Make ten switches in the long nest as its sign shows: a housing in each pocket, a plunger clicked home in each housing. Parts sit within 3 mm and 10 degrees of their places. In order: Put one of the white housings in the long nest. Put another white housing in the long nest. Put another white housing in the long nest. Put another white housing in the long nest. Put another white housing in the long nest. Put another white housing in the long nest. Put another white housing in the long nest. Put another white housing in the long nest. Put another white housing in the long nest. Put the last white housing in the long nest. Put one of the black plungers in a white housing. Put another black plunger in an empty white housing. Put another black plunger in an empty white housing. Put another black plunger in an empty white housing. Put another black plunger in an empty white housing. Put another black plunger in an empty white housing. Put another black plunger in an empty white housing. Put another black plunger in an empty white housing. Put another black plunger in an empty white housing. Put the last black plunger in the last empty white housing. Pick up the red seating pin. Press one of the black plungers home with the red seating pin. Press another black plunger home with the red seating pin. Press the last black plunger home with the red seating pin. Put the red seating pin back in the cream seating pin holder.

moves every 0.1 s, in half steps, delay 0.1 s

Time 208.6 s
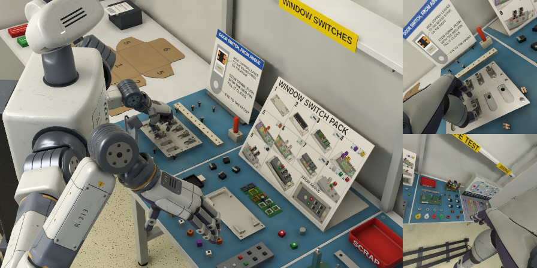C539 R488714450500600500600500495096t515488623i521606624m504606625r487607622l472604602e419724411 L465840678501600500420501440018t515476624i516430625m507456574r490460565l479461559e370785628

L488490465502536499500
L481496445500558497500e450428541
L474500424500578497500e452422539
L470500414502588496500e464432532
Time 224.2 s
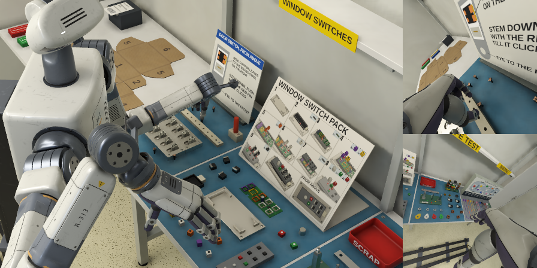C539 R488714450500600500600500495096t515488623i521606624m504606625r487607622l472604602e419723411 L497839702498600506532506405017t515476625i515430626m506457574r490460566l478461560e434805635

Lt500494500i500507500
Lt501494499i501507499m500500499r500500499l500500499
Lt500495499i500506499m500499500r500501500l501500500
Lt500496499i500505499m500500499r500500499
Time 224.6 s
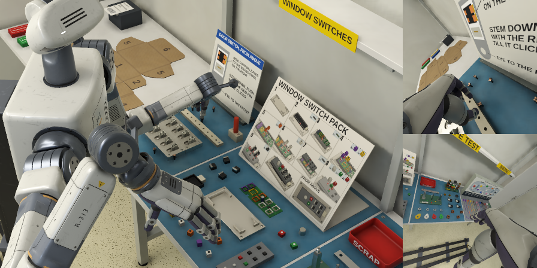C539 R488715450500600500600500495096t515488623i521606624m504606625r487607622l472604602e419723411 L497839702498600506532506405011t515472625i515435626m506457574r490460566l478461559e434805635

L500502500t500499500i499500500m500500501r500500501
L504510502t500498499i500503499m500500499r500500499
L508520503t500501500i500498500m500500501r500500501
L508524503t500501501
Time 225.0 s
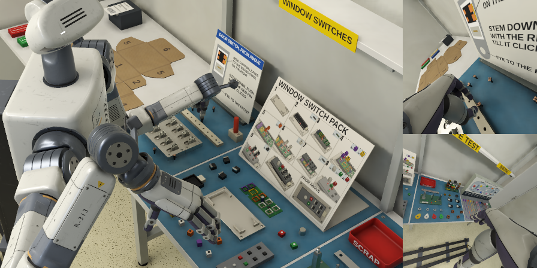C539 R487714450500600500600500495096t515488623i521606624m504606625r487607622l472604602e419723411 L498840703498600506532506405006t515468623i516439625m506456574r490460566l479461559e434805635

L505524503
L503518500
L502510499
L500504500
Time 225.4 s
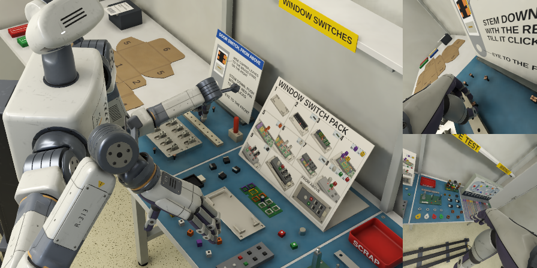C539 R488714450500600500600500495096t515488623i521606624m504606625r487607622l472604602e419723411 L499844703498600506532506405008t515470625i516437625m506456575r490460566l479461560e435805634

hold
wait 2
L500500500t500494500i500503501
hold
Lt500494500i500505500
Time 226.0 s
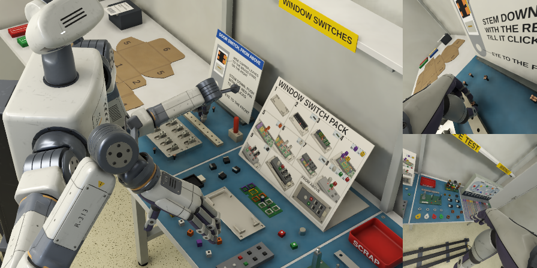C539 R488714450500600500600500495096t515488623i521606624m504606625r487607622l472604602e419723411 L499844703498600506532506405005t515467625i516438626m506456575r490460566l479461560e435805634

Lt500494500i501507500
Lt500494500i501507500
Lt500498499i500503499
Lt500496498i500504498m500500498r500500498l500500499
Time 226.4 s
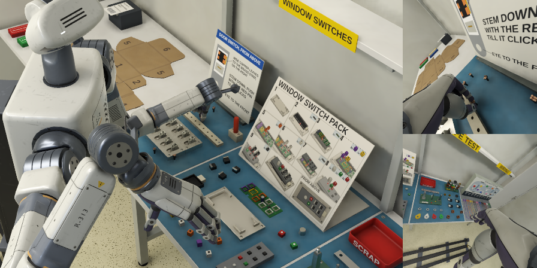C539 R488714450500600500600500495096t515488623i521606624m504606625r487607622l472604602e419723411 L499844703498600506532506405000t515463626i516442627m506456575r490460566l479461560e435805634

Lm500500497l500500498
L497490500500502500500m500500497r500500497
L493472501500508500500m500500498r500499498l500500498
L479452503500526500500
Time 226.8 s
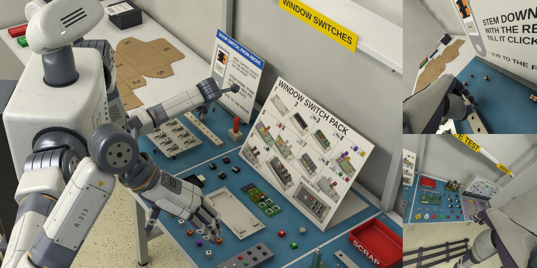C539 R488715450500600500600500495096t515488623i521606624m504606625r487607622l472604602e419723411 L498843703498600506531506405000t515463624i516442626m506456572r490460564l479461558e435805634

L457440506500550500500
L437448507500572500500e364484533
L424470508500586500500e333464537
L419490507497594500500e322442539
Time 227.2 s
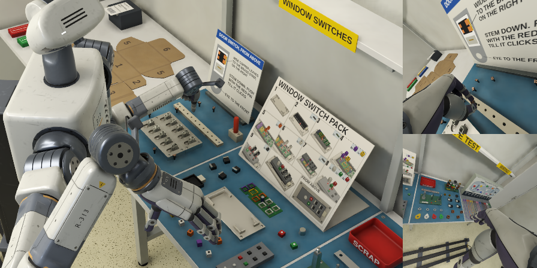C539 R488715450500600500600500495096t515488623i521606624m504606625r487607622l472604602e419723411 L491834704500600506502506400000t515462624i516442626m506456571r490459563l479461557e419804638

L416498510497598500500e321414544
L423500509499592498500e345396550
L433504508500580497500
L447510506499560498500
